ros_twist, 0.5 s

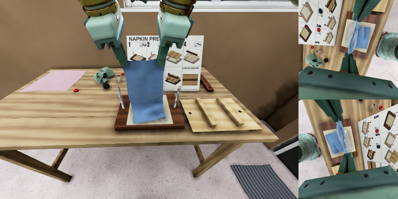R 551 -53 250, 29 13 -95, 96 -1 29, 2. L 551 58 248, 28 -14 -95, -96 1 -28, 2. Base. Head -3 41. Camera 246 -4 361, 75 -4 -66, -5 -100 0

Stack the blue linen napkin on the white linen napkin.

right_twist: {linear: {x: 0.073, y: -0.002, z: -0.063}, angular: {x: 0.00, y: 0.09, z: 0.00}}
right_gripper: {position: 0.000}
left_twist: {linear: {x: 0.072, y: -0.001, z: -0.063}, angular: {x: 0.01, y: 0.08, z: 0.00}}
left_gripper: {position: 0.000}
cmd_vel: {linear: {x: 0.000, y: 0.000}, angular: {z: 0.000}}
head: {pan: 0.00, tilt: 0.00}
